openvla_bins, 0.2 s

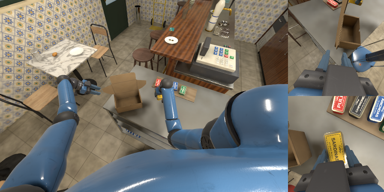R 128 -12 866, -5 28 96, 98 -15 10, 57. L -355 -39 819, 69 25 68, 24 81 -54, 40. Base. Head -17 57. Camera 834, 0 -55 -83

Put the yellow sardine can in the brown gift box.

90 130 123 128 123 120 122 128 128 128 128 128 128 108 128 128 128 128 128
